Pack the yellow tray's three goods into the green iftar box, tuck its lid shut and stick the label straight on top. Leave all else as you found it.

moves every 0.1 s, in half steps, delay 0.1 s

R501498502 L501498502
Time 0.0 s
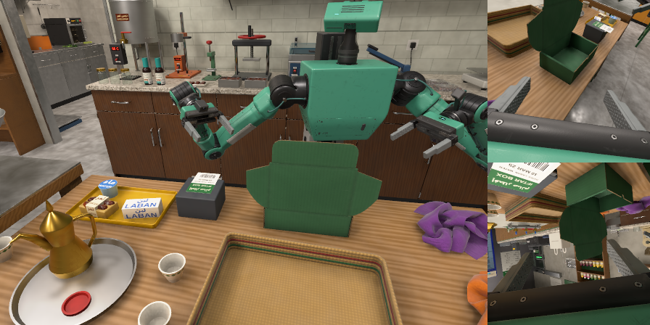C529 R477583442555540427578506562110e461635538 L613587427413543476471496596110e727621472

B498497498
B491489493
R500498504 B482478486
B474468479
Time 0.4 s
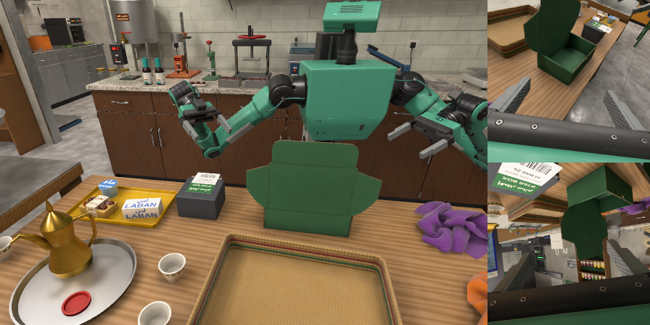C529 R471583448553541426580506560110e456635544 L607588429412542478474496596110e721621473

B468460474
B463455470
B460453468
B460453468
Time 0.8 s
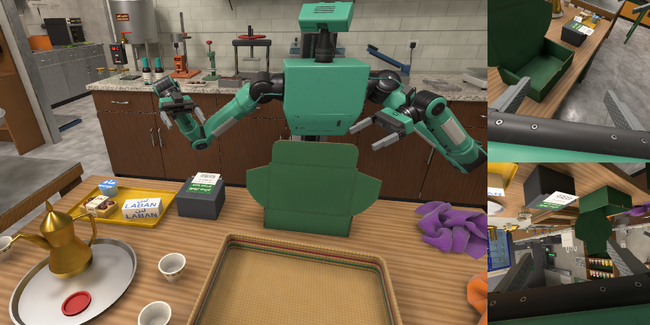C529 R444583475547541421585506553110e438635572 L577587445411543485482496598110e695621478

B462455470
L504500500 B467460473
B473467478
B481476484
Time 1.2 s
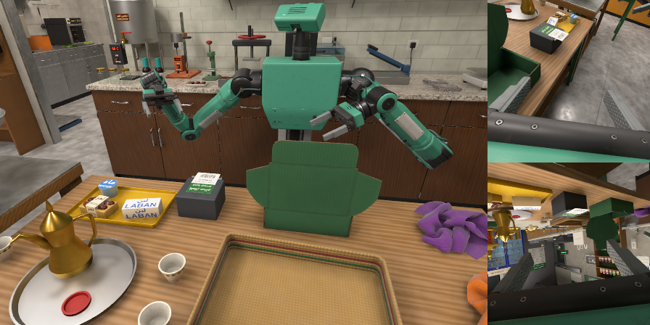C529 R421584503540540418589506546110e423635599 L552587462410543492490496599110e672621485

B490487491
hold
hold
hold
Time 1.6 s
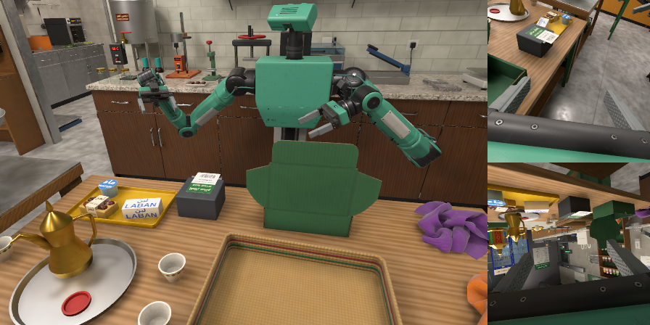C529 R417583508539540417589506545110e420635604 L547588465410543494491496600110e668621486

hold
hold
hold
hold
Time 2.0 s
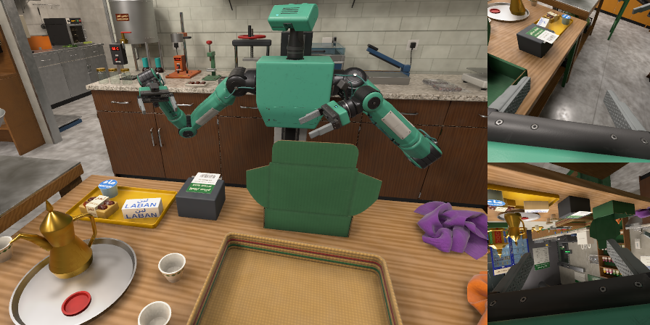C529 R417583508539540417589506545110e421635604 L547587465410543494491496600110e668621486

R505488476510492480500 L502490496500498490500
R505476451519486458500 L500480490501496482500
R504472439521486449500 L496476485500494477500
R504474439517492447500 L498480487500494477500
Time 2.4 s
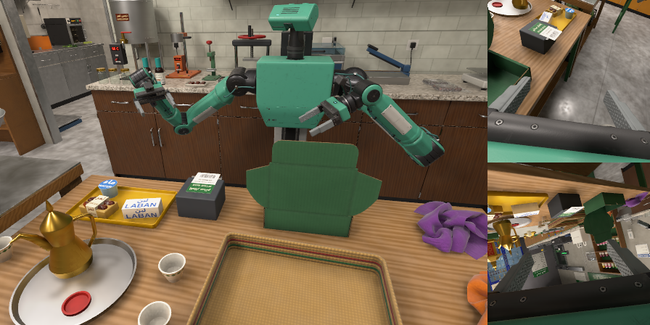C529 R418580499554538425584479550110e413627599 L547585462415552492488497599110e665614479

R506472438515498446500 L500478490500492477500
R506474435512502446500 L502480489499490478500
R504476432511506444500 L503482488497490480500
R502480433511510444500 L502484486496490481500
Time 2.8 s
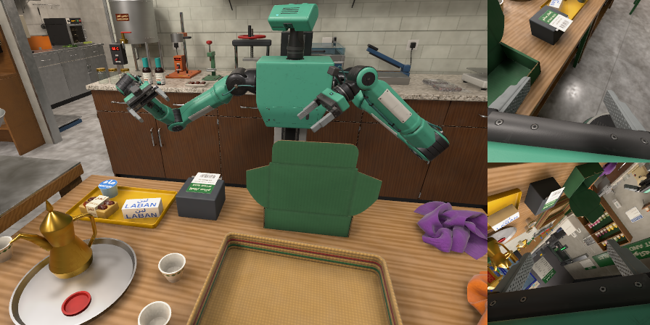C529 R418576486565523428571447547110e408622594 L547581460424564487483500598110e661606473

R501480432508514444500 L502486486494488479500
R501482429506516445500 L502486486493488480500
R501484429509516446500 L504488485491488482500
R499486428509516446500 L505490484490488483500
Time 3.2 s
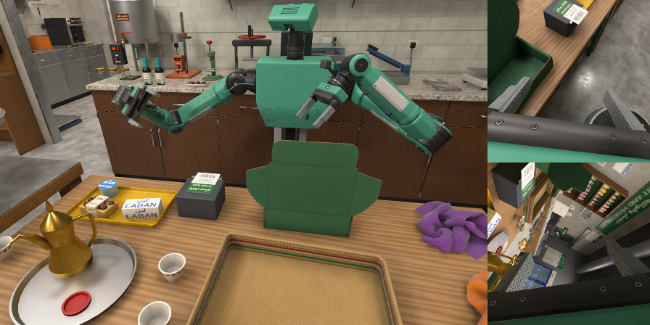C529 R418573471563502423547419536110e408622588 L546578457436574478475507597110e656596467

R496488428509516446500 L505492484488488484500
R495488426512516446500 L505492484487488482500
R493490428515516446500 L507494482487490482500
R491492429515516446500 L508494481485490484493
